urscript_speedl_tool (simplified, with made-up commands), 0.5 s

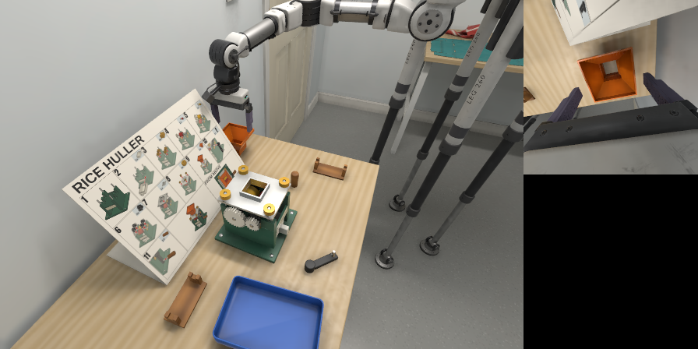R -107 495 756, 1 100 0, -91 1 41, 110. Base. Camera 614, -2 69 72, 100 2 0

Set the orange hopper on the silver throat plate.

speedl(in_tool([0.000, 0.000, 0.022, 0.00, 0.00, 0.00]), a=5)
rq_move(0)
set_base([0.000, 0.000, 0.000])
